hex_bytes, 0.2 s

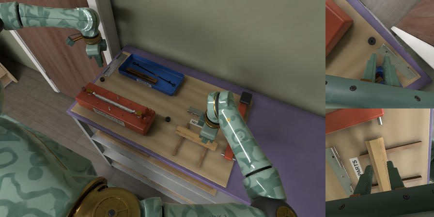R 171 670 299, 0 100 -1, -45 -1 -89, 30. L -269 637 638, -1 100 -1, -9 1 100, 14. Base. Camera 739, 1 85 53, 100 -1 0

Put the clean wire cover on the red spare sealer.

80D803853800800800BA27B18EB8758167FA2D8DF2800800800
